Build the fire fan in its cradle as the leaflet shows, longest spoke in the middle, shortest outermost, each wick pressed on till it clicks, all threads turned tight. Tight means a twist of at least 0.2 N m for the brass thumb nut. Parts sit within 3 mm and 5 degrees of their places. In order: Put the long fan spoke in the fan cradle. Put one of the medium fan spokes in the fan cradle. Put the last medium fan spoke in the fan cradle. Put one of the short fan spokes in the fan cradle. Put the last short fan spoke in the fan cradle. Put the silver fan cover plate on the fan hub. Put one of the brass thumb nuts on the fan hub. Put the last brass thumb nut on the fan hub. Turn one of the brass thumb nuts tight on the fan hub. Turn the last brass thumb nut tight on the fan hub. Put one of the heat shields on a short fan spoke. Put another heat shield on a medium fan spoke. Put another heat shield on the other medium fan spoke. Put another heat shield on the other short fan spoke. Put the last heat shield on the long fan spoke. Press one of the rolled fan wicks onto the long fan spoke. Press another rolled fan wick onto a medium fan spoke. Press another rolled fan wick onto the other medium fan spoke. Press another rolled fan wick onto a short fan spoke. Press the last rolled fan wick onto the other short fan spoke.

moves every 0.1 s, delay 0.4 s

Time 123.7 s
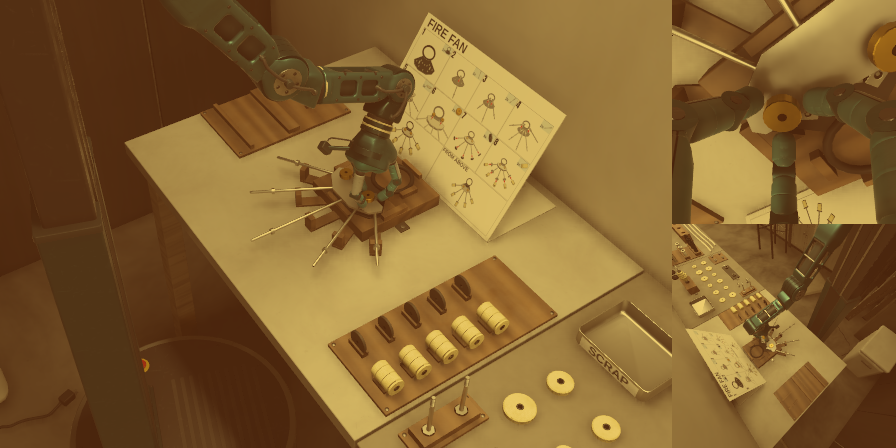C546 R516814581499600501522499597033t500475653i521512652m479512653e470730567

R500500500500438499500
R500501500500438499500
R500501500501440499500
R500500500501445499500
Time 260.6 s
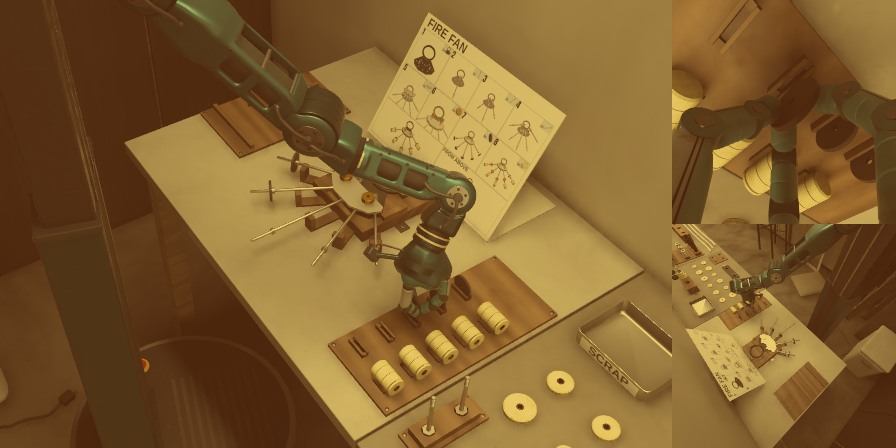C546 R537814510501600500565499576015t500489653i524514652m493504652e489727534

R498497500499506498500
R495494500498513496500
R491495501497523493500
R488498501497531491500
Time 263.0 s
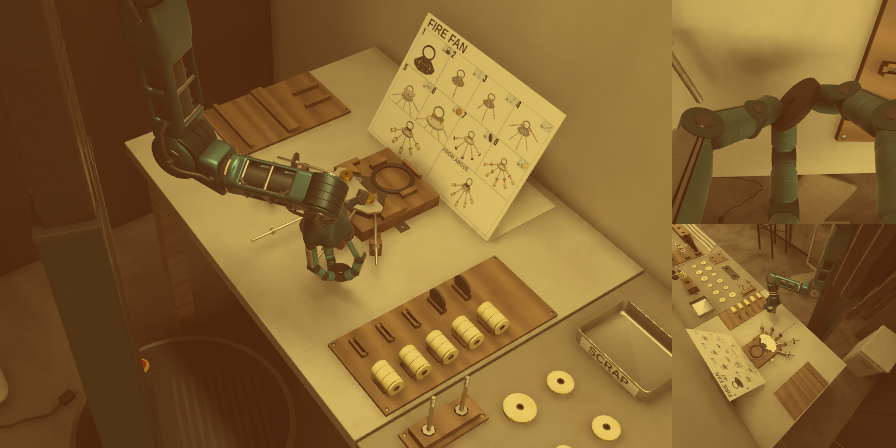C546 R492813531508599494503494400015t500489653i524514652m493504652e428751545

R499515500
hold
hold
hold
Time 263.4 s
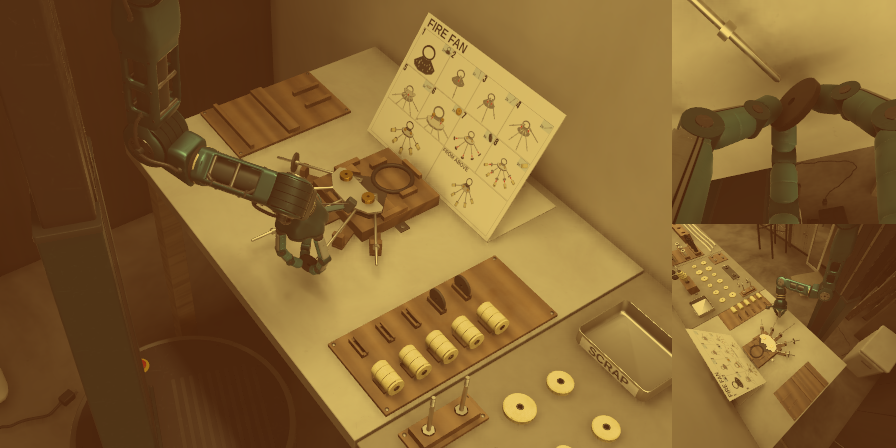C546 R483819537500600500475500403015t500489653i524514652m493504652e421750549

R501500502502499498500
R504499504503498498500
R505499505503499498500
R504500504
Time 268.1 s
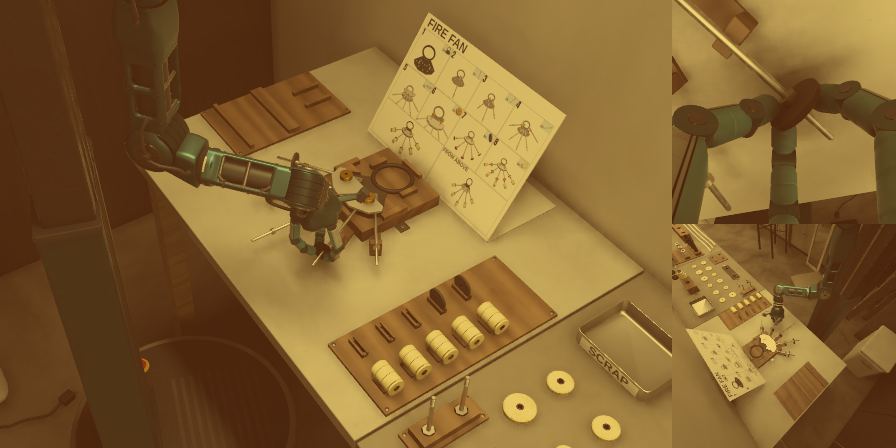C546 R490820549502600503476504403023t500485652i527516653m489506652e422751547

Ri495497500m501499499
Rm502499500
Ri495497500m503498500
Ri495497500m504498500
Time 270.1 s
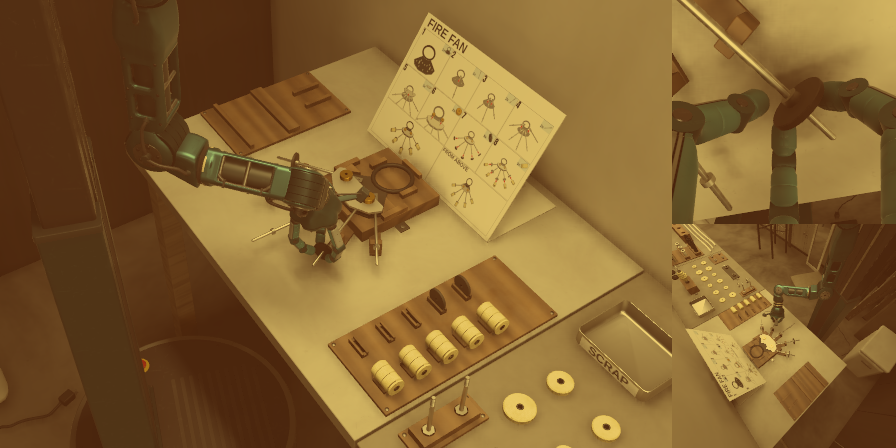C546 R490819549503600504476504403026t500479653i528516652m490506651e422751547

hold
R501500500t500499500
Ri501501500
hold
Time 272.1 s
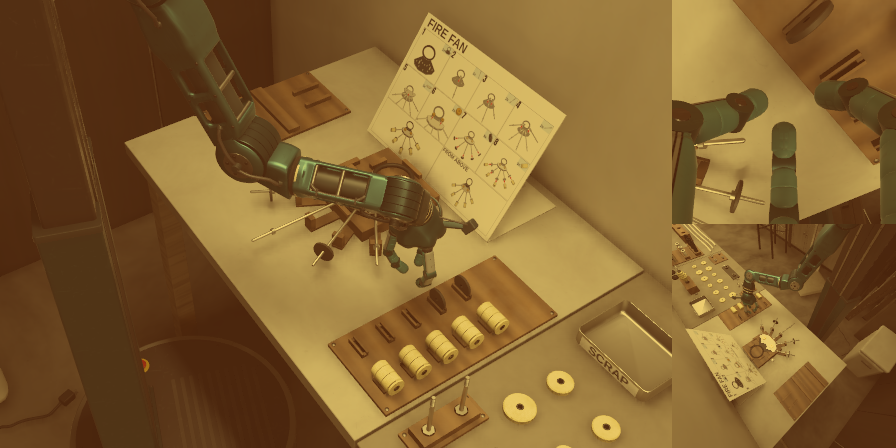C546 R539808524499600501438500422029t500478653i528516653m487507652e469741531

hold
hold
hold
R500510501
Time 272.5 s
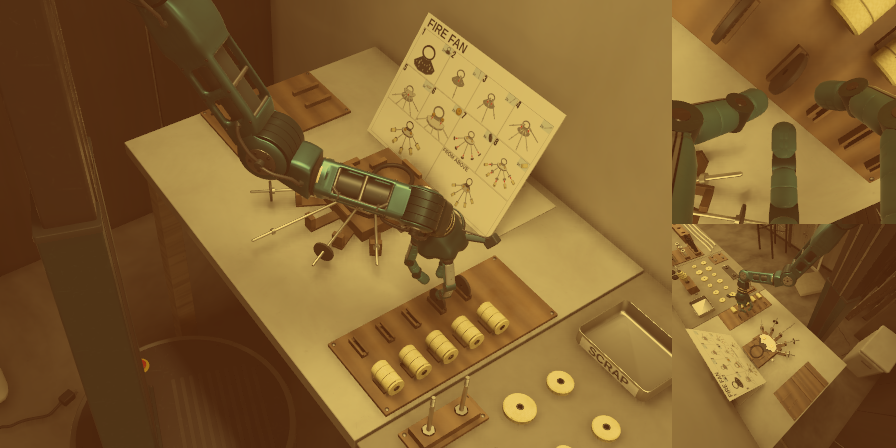C546 R544811521500600500435500424029t500478653i528516653m487507652e472739530

R500518502500501500500
R500521502
R500519501
R501517501
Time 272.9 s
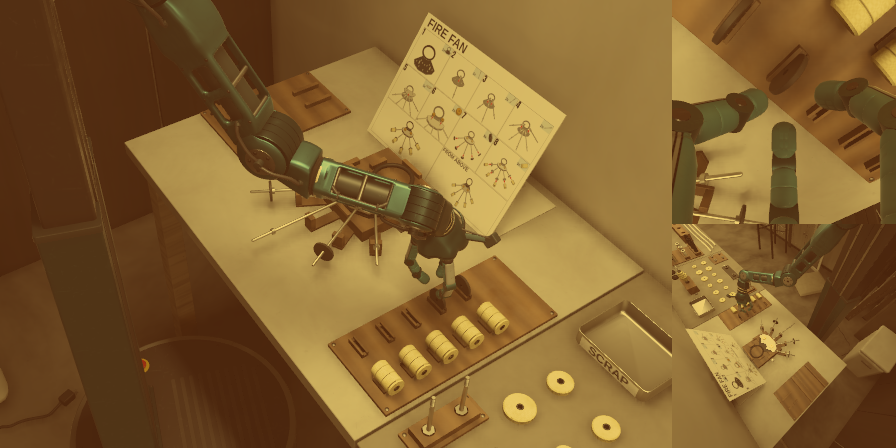C546 R544813522500600500435500424029t500478653i528516653m487507652e472739530

R502514501
R502509501
hold
hold
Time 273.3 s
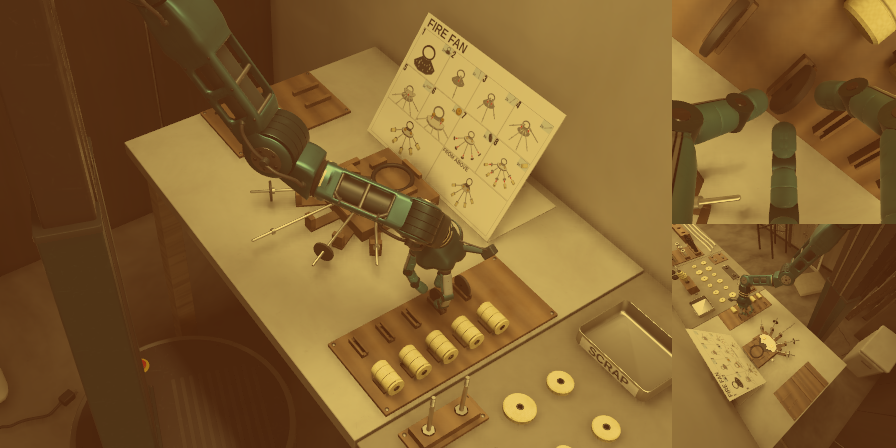C546 R544821522500600500434500425029t500478653i529516653m487507652e475737529

hold
Rt500505501i495497500m504498500
hold
hold
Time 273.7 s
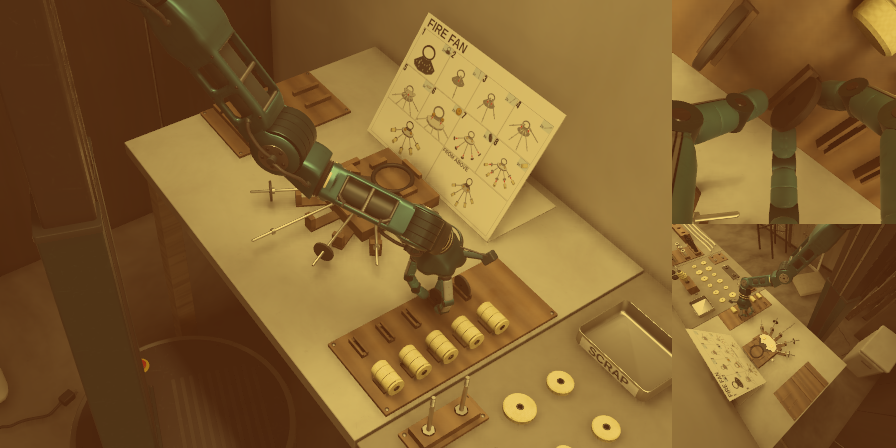C546 R545822522500600500434500425029t500478653i528516653m487507652e477736529

Rt500507500m505497499
Rt500507499
hold
Rt500505498m503498499
Rt500507497m505497498
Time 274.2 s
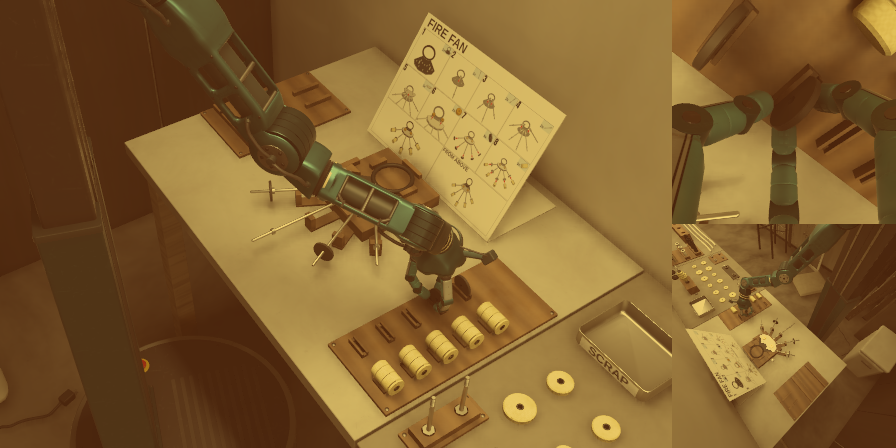C546 R545822522500600500434500425019t500484654i524514653m491505652e477736529

Rt500510496m506496497
Rt500511495m507496496
Rt500512494
Rt500512493i500500499
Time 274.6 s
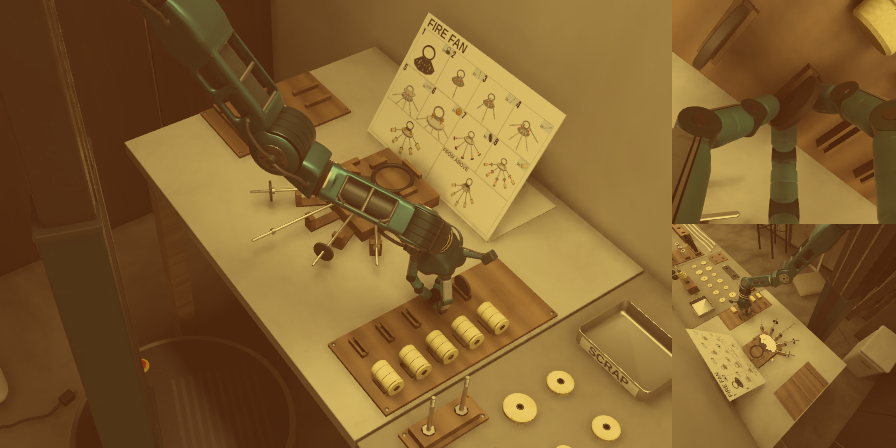C546 R545822522500600500434500425015t500488653i524514653m493504652e477736529

R500498500
R500489500500499500500
R497480502501497501500
R486479506501487504500
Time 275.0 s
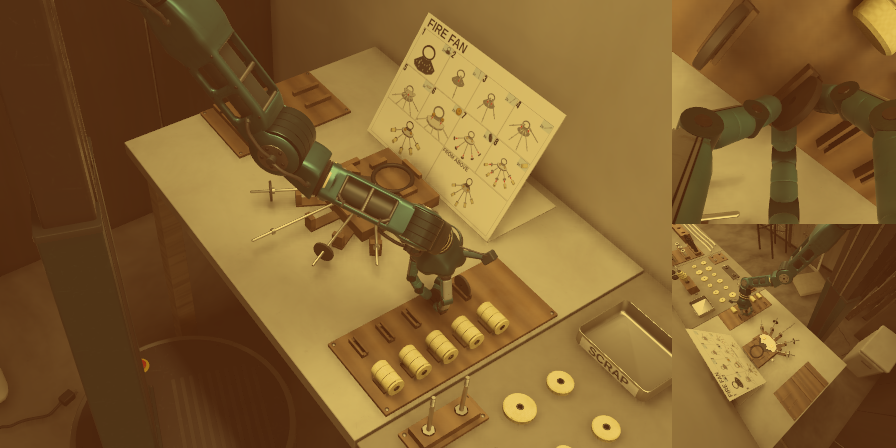C546 R545822522500600500434500425014t500489653i524514653m493504652e477736529

R475485511501475506500
R468492514502468508500
R467496516503466509500
R466499516504466510500
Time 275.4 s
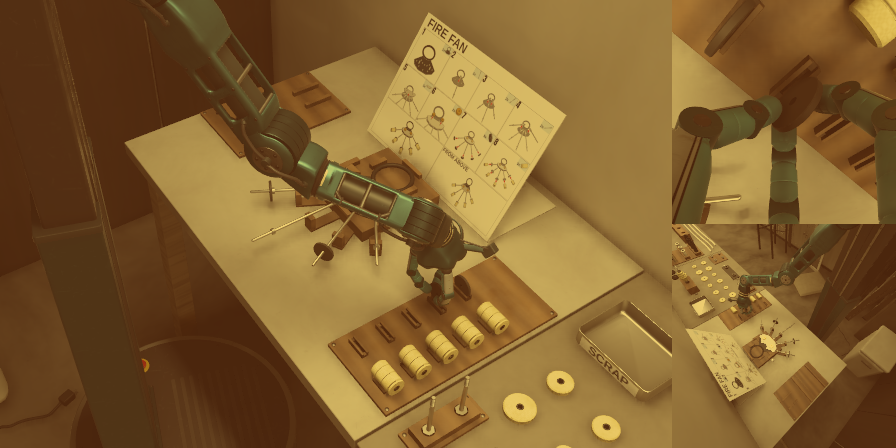C546 R542816523498600501440499420014t500489652i524514652m493504652e473738530

R466501516505466509500
R467503515506468509500
R470507514506471509500
R480511510505480506500
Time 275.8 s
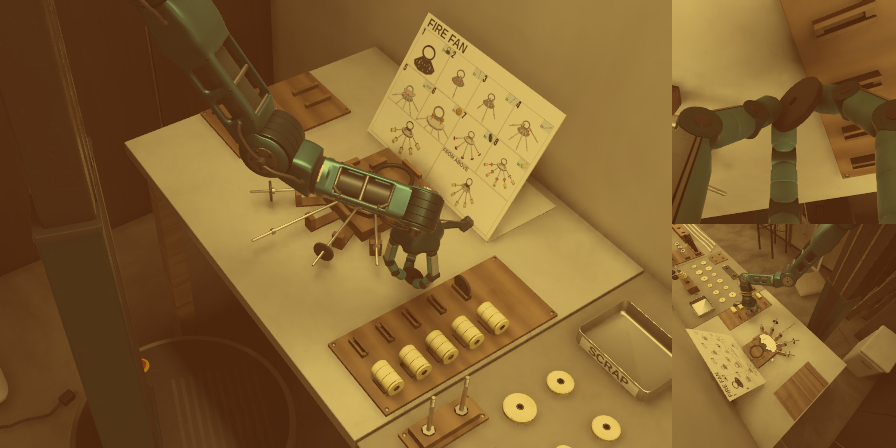C546 R527814530485599500488499401014t500489652i524514652m493504652e473739531

R490514505503490503500
R497511501
hold
hold
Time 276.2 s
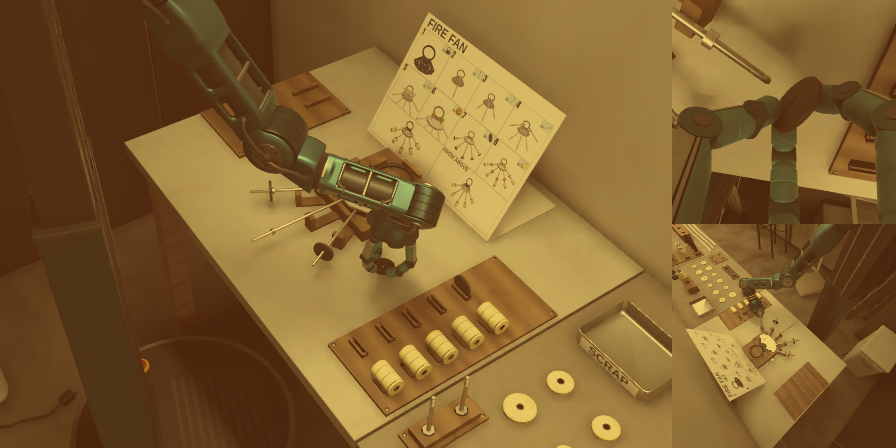C546 R516817535476597501523506403014t500489652i524514652m493504652e475738533

R501499500500500500500
hold
hold
hold
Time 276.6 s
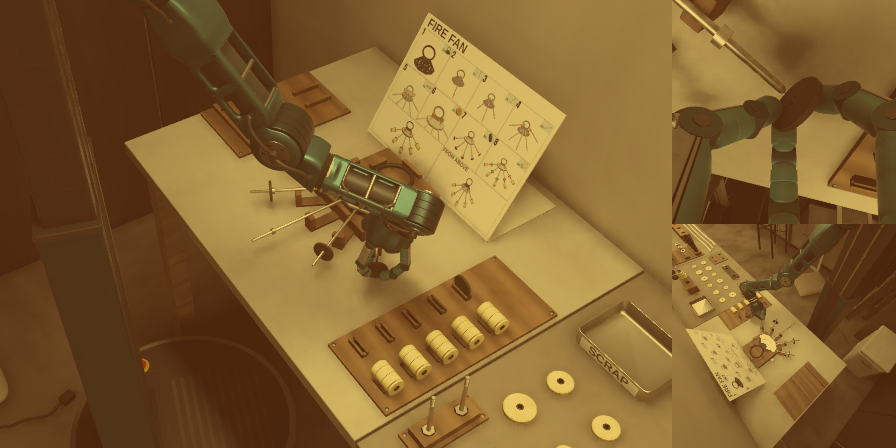C546 R516819535475597501524507403014t500489652i524514652m493504652e476737533

hold
R500500504
R500501507500499500500
R500501508
R500500507
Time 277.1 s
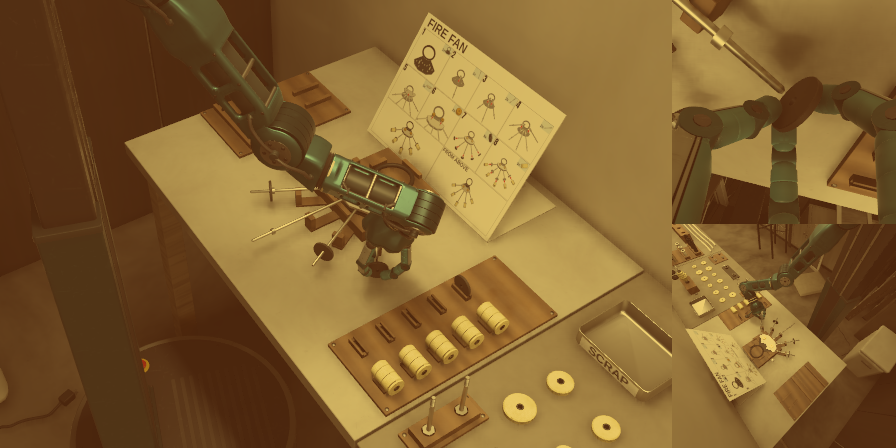C546 R516819535475597501524507403014t500489652i524514652m493504652e477737533

R500500505
hold
hold
hold
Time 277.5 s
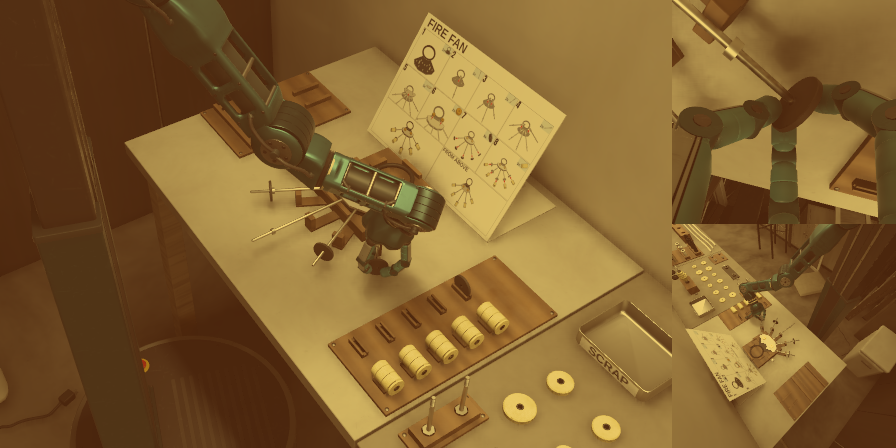C546 R516820538475597501525507403014t500489652i524514652m493504652e477737534

R500500505
R500500511
R500500514
R500500514
R499500514
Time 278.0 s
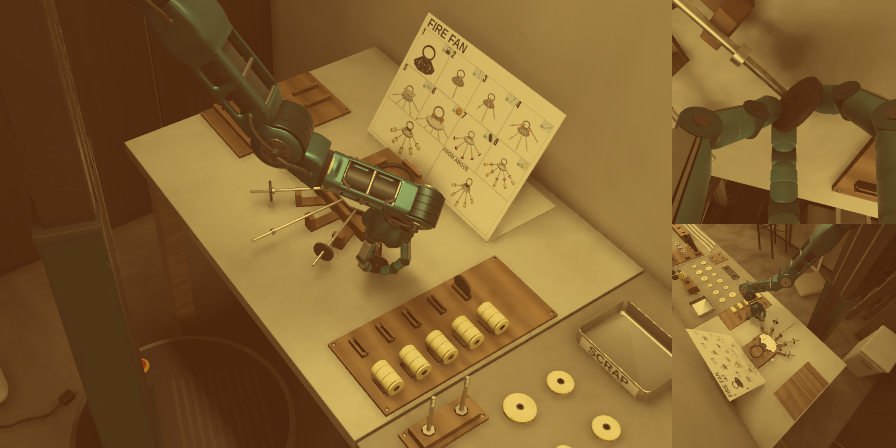C546 R516820539475597501525507403014t500489652i524514652m493504652e476737535

R499500514
R500499512501500500500
R500500510
R500500507
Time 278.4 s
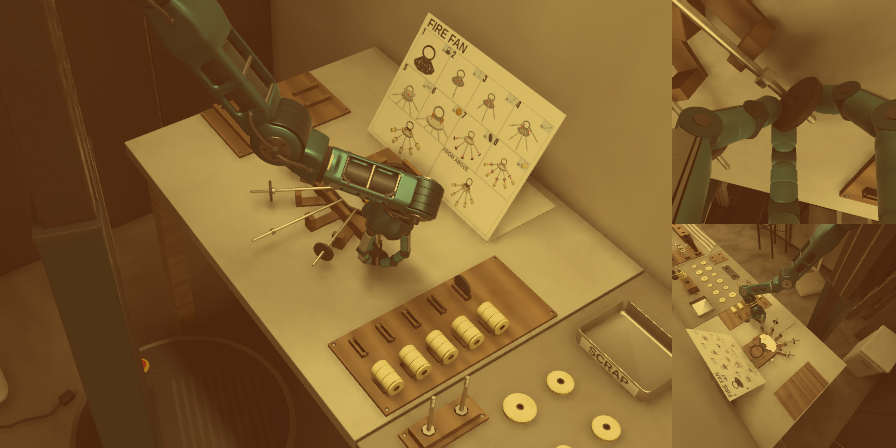C546 R516820545475597500525507403014t500489652i524514652m493504652e475738537

R500500503
Rt500501500i500500501
Ri499500501
Rt500502500m505497497
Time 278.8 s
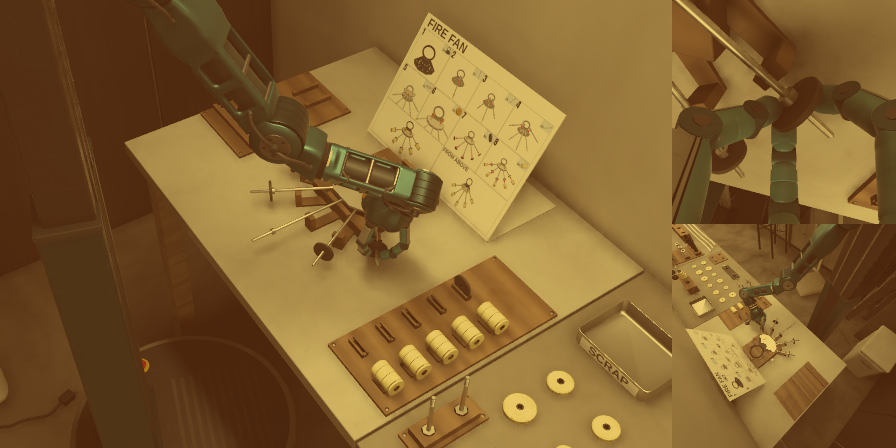C546 R516820549475597501525507403015t500489652i524514652m493504652e475738539

Rt500504499i498499501
Rt500506498
Rt500508497i498499500
hold
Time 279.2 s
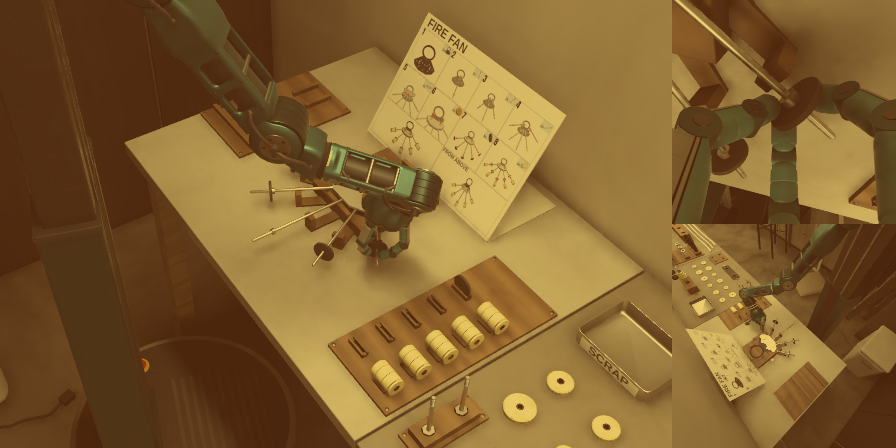C546 R516819549475597501525507403015t500488653i524514653m493504652e475738539

hold
hold
Rt500495499i505503500m496502500
hold
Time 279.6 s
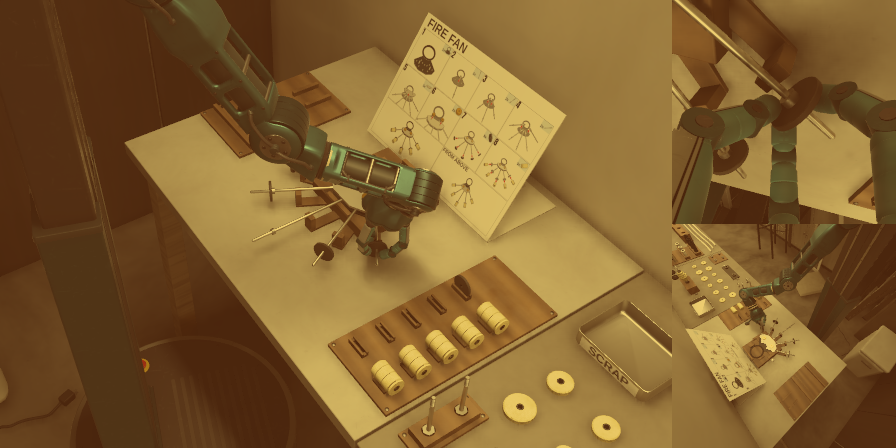C546 R516819549475597501525508403014t500489654i523513654m492504652e475738539

hold
Rt500495499i505503500m496502500
Rt500494500i503502500m498501500
Rt500493500i501501500m501500500
Rt500494501i498499500
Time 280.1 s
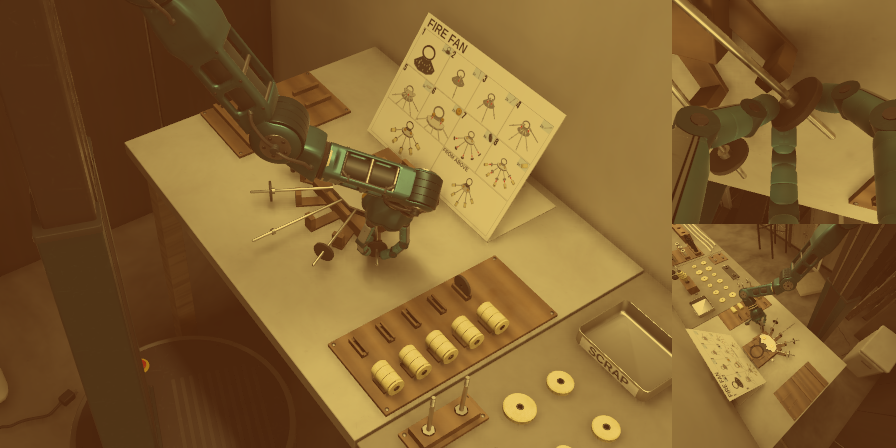C546 R516819549475597501525508403022t500485653i527515654m490506652e475738539

Ri497498500
hold
Ri496498500
Ri495497500
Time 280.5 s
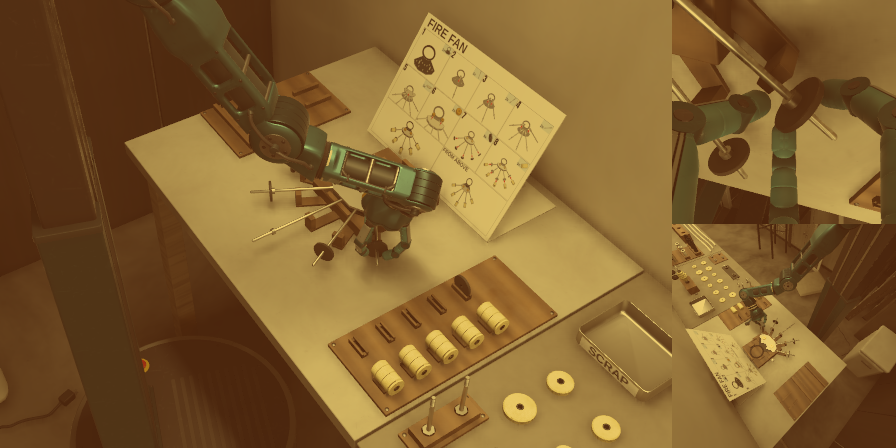C546 R516820549475597501525508403030t500478652i530517654m488507652e475738539

Ri495497500
hold
Ri498499499
Ri501500499
R500500500i503502499
